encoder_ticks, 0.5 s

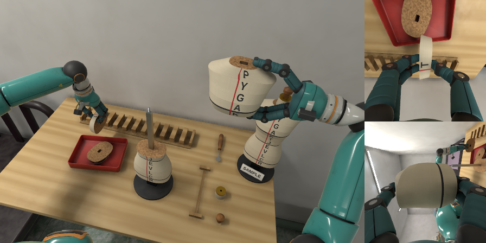R joints 74 63 -1 64 142 -91 132, 505 -275 509, 4 100 1, 3 1 -100, 105, tips 0 -66 145, 12 56 146, -12 56 146. L joints 94 58 -70 73 -93 85 129, 615 261 146, 17 1 -99, -6 100 0, 16, tips 0 17 145, 12 -16 146, -12 -16 146. Torso joints 467. Base. Camera 35 -252 834, 69 19 -70, 31 -95 5
2891,2763,2032,2774,3661,1011,3552,105,0,-66,145,12,56,146,-12,56,146,3116,2707,1256,2881,995,3018,3518,16,0,17,145,12,-16,146,-12,-16,146,467,0,0,2048

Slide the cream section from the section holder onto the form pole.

2890,2763,2032,2777,3662,1014,3554,90,0,-51,147,12,42,148,-12,41,147,3115,2708,1256,2883,996,3018,3518,1,0,-9,133,12,7,135,-12,7,134,467,-9,10,2048
